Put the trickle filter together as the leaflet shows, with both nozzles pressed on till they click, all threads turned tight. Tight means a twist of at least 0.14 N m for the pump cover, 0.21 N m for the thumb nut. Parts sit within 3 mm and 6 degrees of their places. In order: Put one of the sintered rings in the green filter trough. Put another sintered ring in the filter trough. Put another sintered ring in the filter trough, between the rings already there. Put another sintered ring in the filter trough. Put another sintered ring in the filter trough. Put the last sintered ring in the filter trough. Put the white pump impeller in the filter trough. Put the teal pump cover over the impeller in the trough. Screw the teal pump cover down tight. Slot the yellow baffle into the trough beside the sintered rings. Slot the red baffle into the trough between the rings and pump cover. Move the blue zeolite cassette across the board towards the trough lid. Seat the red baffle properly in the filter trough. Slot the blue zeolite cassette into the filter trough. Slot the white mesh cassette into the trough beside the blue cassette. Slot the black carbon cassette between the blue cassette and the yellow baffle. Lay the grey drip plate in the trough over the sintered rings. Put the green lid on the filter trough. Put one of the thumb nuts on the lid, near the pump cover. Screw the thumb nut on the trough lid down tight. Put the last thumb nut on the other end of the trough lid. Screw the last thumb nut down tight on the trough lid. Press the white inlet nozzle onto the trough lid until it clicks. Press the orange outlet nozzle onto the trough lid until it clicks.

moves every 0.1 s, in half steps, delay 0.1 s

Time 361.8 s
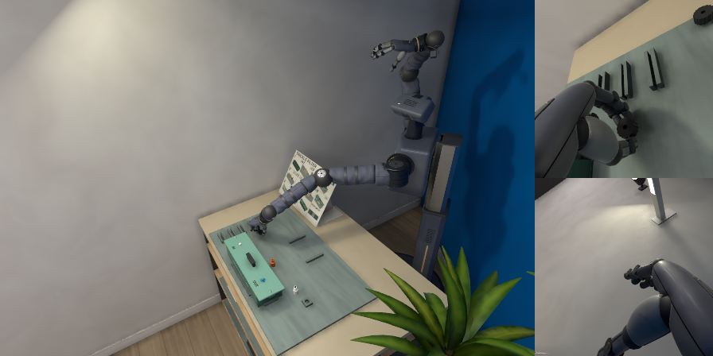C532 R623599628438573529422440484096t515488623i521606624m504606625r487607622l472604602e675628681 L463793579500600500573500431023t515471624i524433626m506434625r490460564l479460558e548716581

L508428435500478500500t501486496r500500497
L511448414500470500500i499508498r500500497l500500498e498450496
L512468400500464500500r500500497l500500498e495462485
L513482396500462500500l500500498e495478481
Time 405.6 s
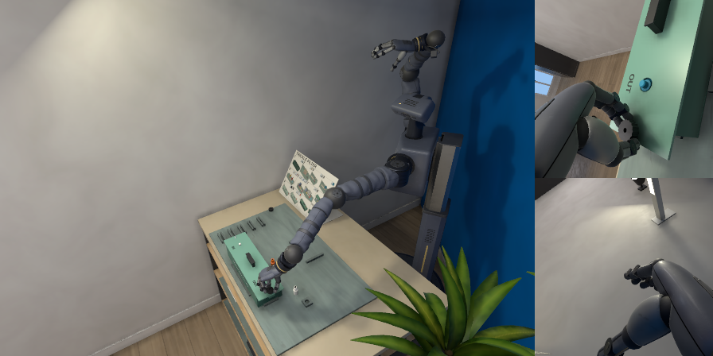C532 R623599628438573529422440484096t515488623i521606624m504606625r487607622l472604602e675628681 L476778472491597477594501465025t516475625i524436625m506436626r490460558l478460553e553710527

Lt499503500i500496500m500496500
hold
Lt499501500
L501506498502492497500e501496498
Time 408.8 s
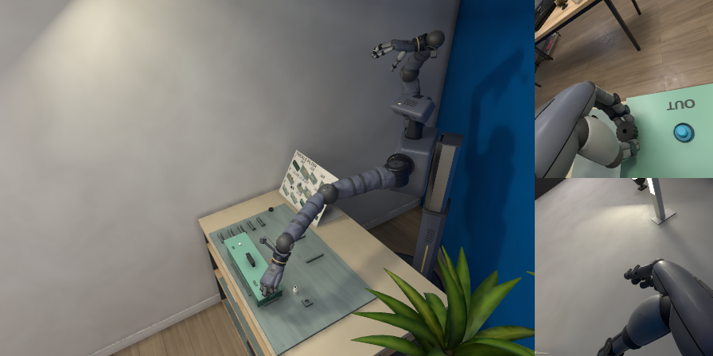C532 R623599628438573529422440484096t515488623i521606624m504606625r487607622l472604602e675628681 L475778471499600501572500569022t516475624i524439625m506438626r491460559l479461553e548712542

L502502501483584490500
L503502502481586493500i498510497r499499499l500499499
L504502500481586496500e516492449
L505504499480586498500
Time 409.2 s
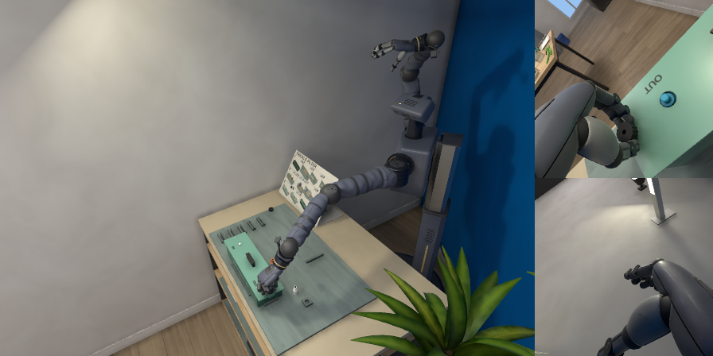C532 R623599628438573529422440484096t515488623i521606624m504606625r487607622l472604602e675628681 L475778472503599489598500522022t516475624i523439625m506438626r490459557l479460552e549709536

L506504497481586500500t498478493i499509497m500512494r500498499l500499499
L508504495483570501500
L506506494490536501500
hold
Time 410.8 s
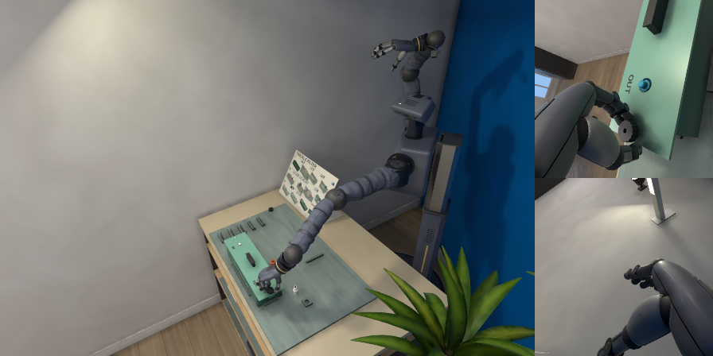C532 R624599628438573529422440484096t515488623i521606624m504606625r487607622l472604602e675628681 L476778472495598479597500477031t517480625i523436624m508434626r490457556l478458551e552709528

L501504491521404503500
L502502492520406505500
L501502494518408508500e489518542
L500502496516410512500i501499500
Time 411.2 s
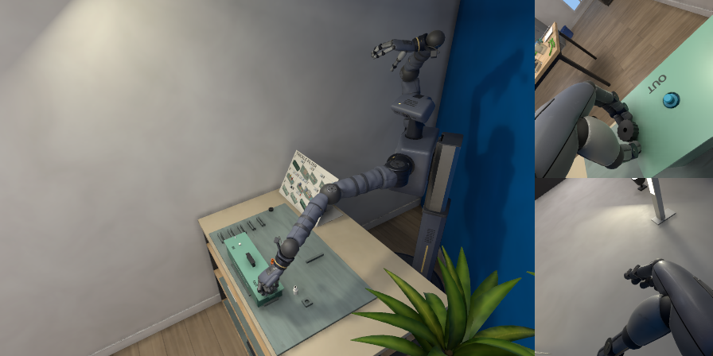C532 R623599628438573529422440484096t515488623i521606624m504606625r487607622l472604602e675628681 L476778471502600497586499551030t517478625i523434625m508434626r490457556l478458551e548711540

L504502498512410514500
L505502499510412515500i500501500m499499500
L504502500508412518500
L504502500504412521500
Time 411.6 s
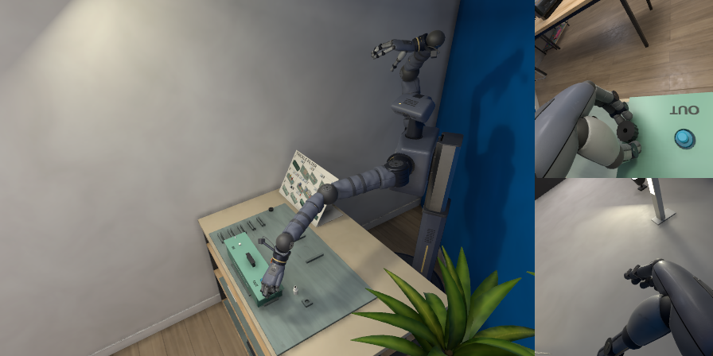C532 R623599628438573529422440484096t515488623i521606624m504606625r487607622l472604602e675628681 L476778471492600504546500589030t517478625i523433625m508434626r490457556l478458551e547717546

L503502502502418520500t498493500i501505500m499507499r500503510l501503509
L503502502500434516500m499507499
L502502501498454511500t499494500i501505500m500501500
L502504501500478504500t501493498i499503499m500504498
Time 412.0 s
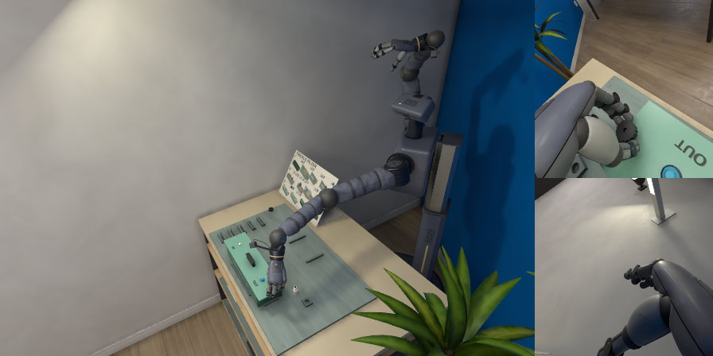C532 R623599628438573529422440484096t515488623i521606624m504606625r487607622l472604602e675628681 L476778471477597497490501599025t515476625i524436626m506436626r490460563l479461558e548723547

L500504500t503485496i498506498m500508496r500500498l500499498
Lt504477493i498510496m499513494r500500497l501500497
Lr500500497l501500497
L500502500501512498500t503477493i498511496m499513495r500500497l501500497e496494511
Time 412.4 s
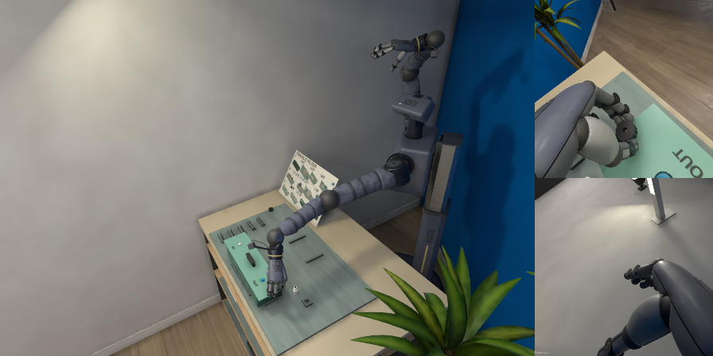C532 R623599628438573529422440484096t515488623i521606624m504606625r487607622l472604602e675628681 L476778471476597494480501598022t515474624i524438625m507436625r490460563l479461557e549724545

L498502499502540492500r500500497
L497500498502566485500r500500497l500500498
L495500497500576481500m500511496r500499497l500500498e497470501
L497500498495578481500
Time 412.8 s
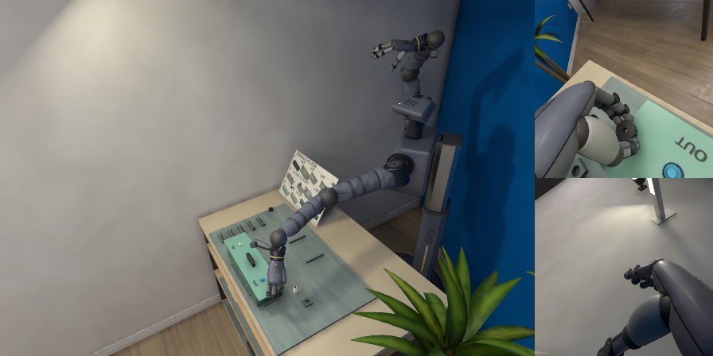C532 R623599628438573529422440484096t515488623i521606624m504606625r487607622l472604602e675628681 L476778471481598501506500600022t517474624i523438625m506437625r490460560l479461555e548722548

L497500498493578484500t500479494i499509497m500510496r500499498l500499498
L498500499494566487500t499482495i499507498m499508497r500499498
L498500499495536492500t498480495i499508498m499509497
Lt498478493i499509497m500510496r499499499l500499499
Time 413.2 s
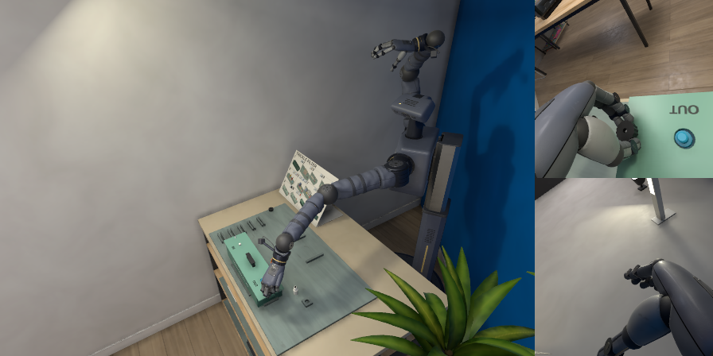C532 R623599628438573529422440484096t515488623i521606624m504606625r487607622l472604602e675628681 L476778471496600504559499581022t518474625i523438625m506437625r490459557l479460552e547715544

L501500498500502500500t498477493r499499499
Ll500499499
Lr500499499
L500502500497512498500e499490495
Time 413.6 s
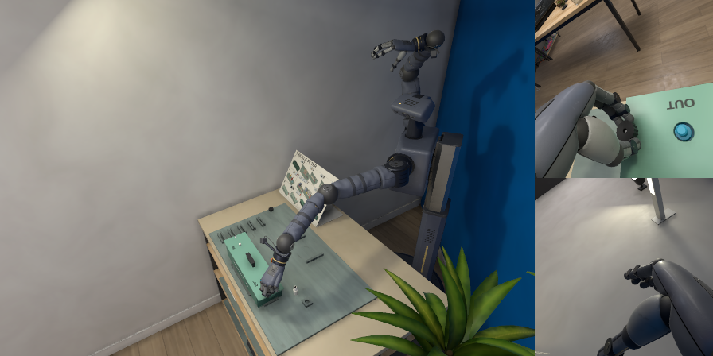C532 R623599628438573529422440484096t515488623i521606624m504606625r487607622l472604602e675628681 L476778471496600504561500580021t518474625i524439625m507438625r490458556l478459551e547715544

L500502500492542493500
L499502502490566489500t497477493
L499502502487576487500
L499502502485578491500
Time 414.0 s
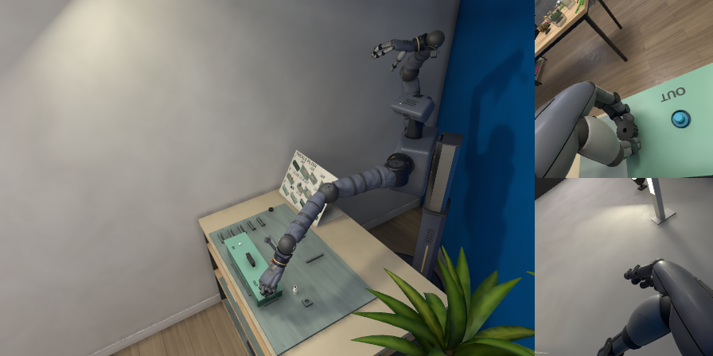C532 R623599628438573529422440484096t515488623i521606624m504606625r487607622l472604602e675628681 L476778471502600498583500555022t519474625i524438625m507437626r490457556l478458551e548710539

L499502502482580494500e513486459
L501502503486568496500t494478493i498511497
L500502500492538498500
hold
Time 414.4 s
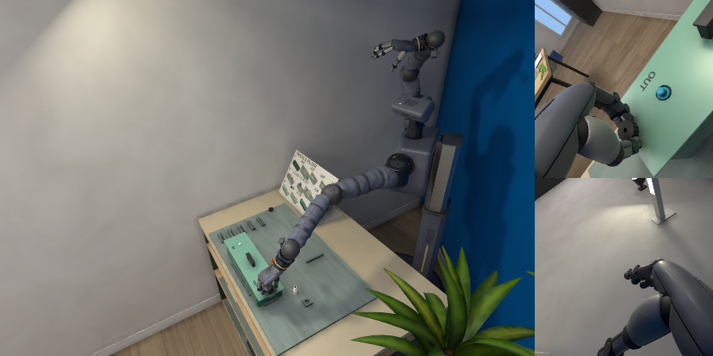C532 R624599628438573529422440484096t515488623i521606624m504606625r487607622l472604602e675628681 L476778471502599487599500512021t520474625i524437625m507438626r490457556l478458551e550709533

Lt492477493
hold
L501504498496514500500
L503504499488546500500
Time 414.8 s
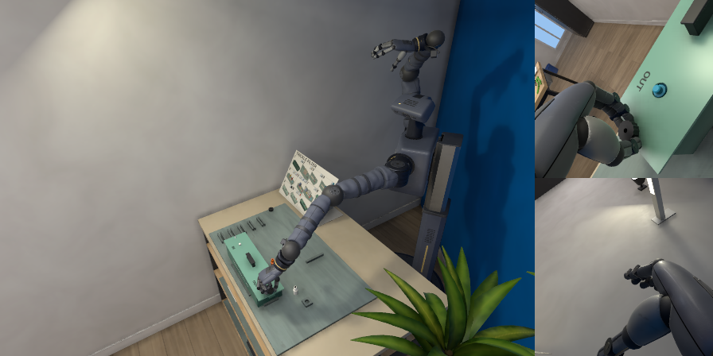C532 R623599628438573529422440484096t515488623i521606624m504606625r487607622l472604602e675628681 L475778471502599486600499507021t519474625i524438625m507438626r490457556l478458551e550709532

L504504500486562501500t492477492i499510497
L503504499491542499500
hold
Lt491478492
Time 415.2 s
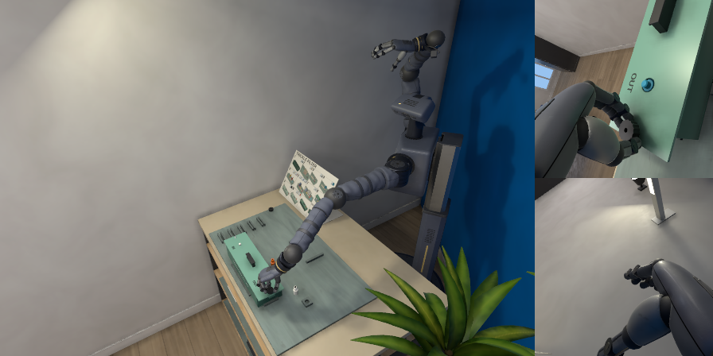C532 R624599628438573529422440484096t515488623i521606624m504606625r487607622l472604602e675628681 L476778471495598479597500476021t519474625i524437625m507438626r490457556l478458551e553710527

hold
L501504498498502499500t494486496i499506498m500506497
L501504498498504499500t499497500i500501500m500501500
Lt501501500i500499500m500499500
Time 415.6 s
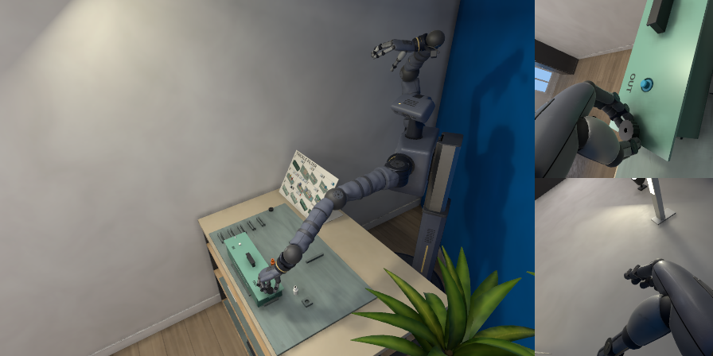C532 R623599628438573529422440484096t515488623i521606624m504606625r487607622l472604602e675628681 L476778471495598479597500475022t519474624i524437625m507438626r490457556l478458551e553710527

Lt500502500i500497501m500498500
L501504498501492498500t499503499i500496500m500496499
L499504497505476499500t499503499i500496500e496490511
L498504496510454499500t500502500i500496500m500497500
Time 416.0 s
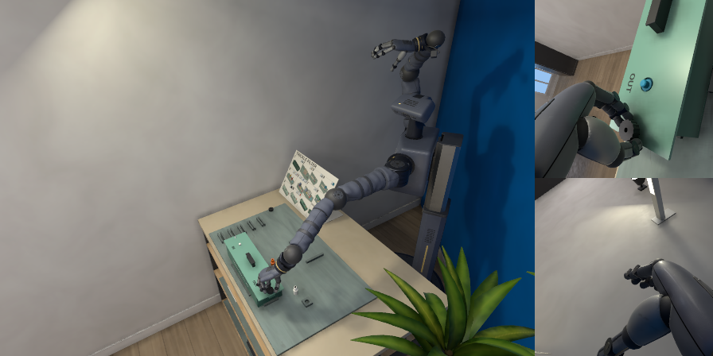C532 R624599628438573529422440484096t515488623i521606624m504606625r487607622l472604602e675628681 L476778471495598479597500476027t519477624i524435625m507435626r490457556l478458551e552710528

L497504498517430499500t500500501i500496500m500499500
L498502496521412501500t500499500i500496501
L498502496520406505500t500499500
L499502497518408508500e486518547
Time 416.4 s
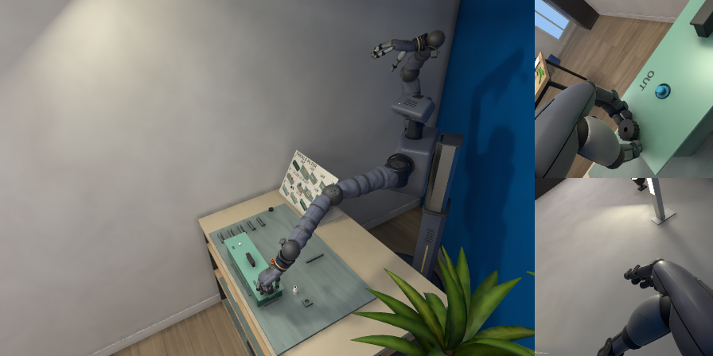C532 R623599628438573529422440484096t515488623i521606624m504606625r487607622l472604602e675628680 L476778471503599490597499522031t519478625i524431625m507433626r490457556l478458551e550709534

L502502497514412511500
L502502497513412513500
L503500499511412516500i500501500
L503500502509414519500t496497500i500502500m500503500r500502507l501502506e495532527
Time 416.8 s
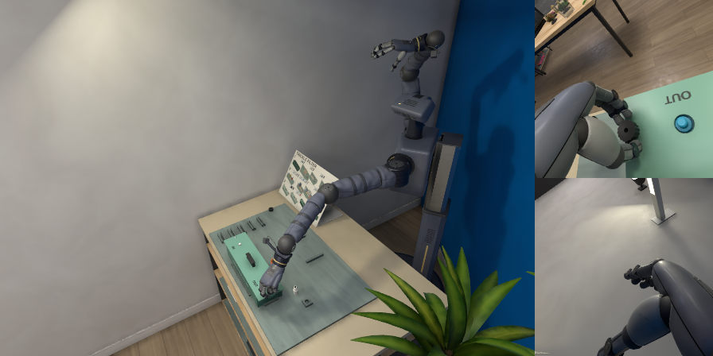C532 R623599628438573529422440484096t515488623i521606624m504606625r487607622l472604602e675628681 L476778471497600503563500577031t519478624i524430625m507433625r490457556l478458551e547714544

L502500504506428517500t496499500i500505500m500505500r500503510l501502509
L502500501504446514500i500505500m500505500r500502509
L500502500500468507500i500505500m500501500
L500502500i500505500l500500501
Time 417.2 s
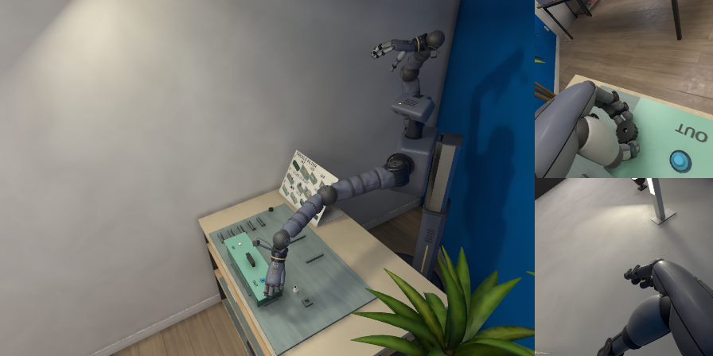C532 R623599628438573529422440484096t515488623i521606624m504606625r487607622l472604602e675628681 L476778471483599502516500599027t515477624i524434626m507436626r490460565l479461559e547720548

Lt501500500i500505500
Li500506500
Lt501493499i500503499m499504498
L497500501500524496500t502484497i499506498m499508497r500500497l500500497
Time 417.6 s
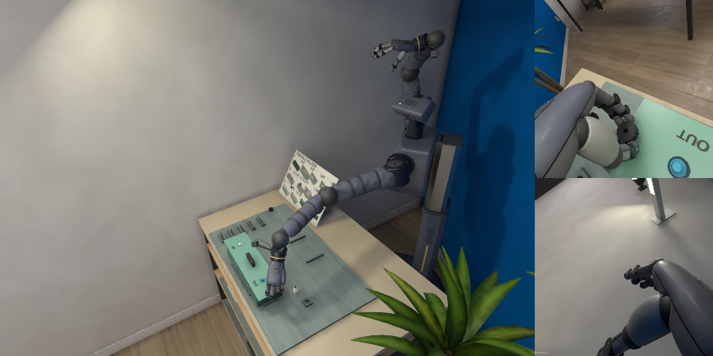C532 R623599628438573529422440484096t515488623i521606624m504606625r487607622l472604602e675628681 L476778470482598501511501599025t514478624i524439626m507436626r490460566l479461560e547721548

L497500501498552487500t502477494i498509496m499510496l501500497
L496500500496568484500t501480494r500500497e499466486
L496500500493570484500t498484496i499508497m500506498r500500497l501499498
L496500502492572486500t496482495i499510497m500507498l501500498
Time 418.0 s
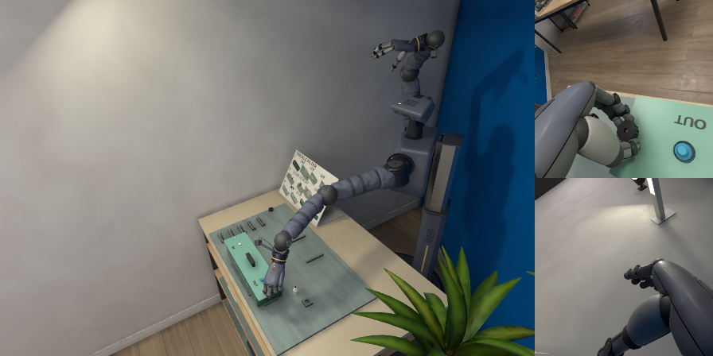C532 R623599628438573529422440484096t515488623i521606624m504606625r487607622l472604602e675628681 L476779471491600504540500591022t518475624i524438625m505438625r490460563l479461557e547717546

L496500502491570488500t496480494i498511496m500508497r500500497l500500498
L498500499492548493500t495480494r500500497l500500498
L500500500497522498500t492480494l500500498
Lt490480494r500499497l500499498
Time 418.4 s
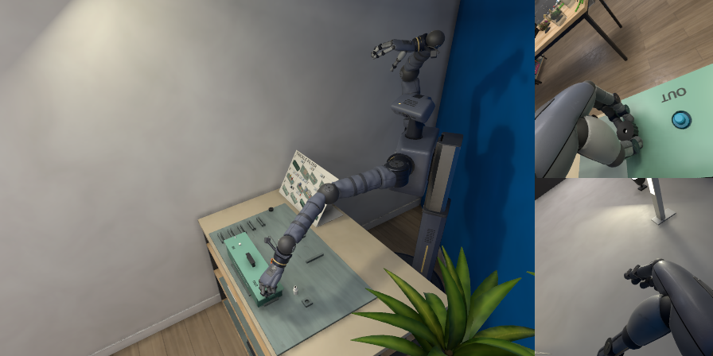C532 R623599628438573529422440484096t515488623i521606624m504606625r487607622l472604602e675628681 L475779471500600500576500565020t522474624i523439625m505440625r490460560l479460554e548712542

hold
L500500500498504499500t488480494m501507497l500499498
L500500500493530496500e503484483
L499500502489560491500t487480493r500499499l500499499
